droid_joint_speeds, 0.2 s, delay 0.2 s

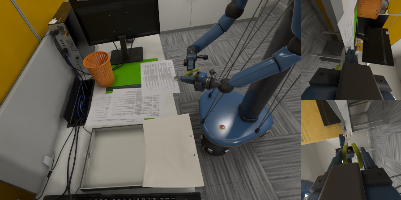R joints -14 0 51 101 -76 -39, 351 68 743, 8 100 -1, -3 -1 -100, 60. L joints 8 -29 88 122 -36 -51, 390 150 772, 92 -37 -15, 9 -19 98, 0. Torso joints 673. Base. Camera 402 849 1436, 18 -62 -76, -98 -14 -11

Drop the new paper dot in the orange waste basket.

[0.00, -0.01, 0.01, 0.00, 0.00, 0.00, 0.37, -0.21, -0.12, 0.69, -1.94, 0.19, 1.34, 1.00, 0.000, 0.000, 0.000, 0.00]
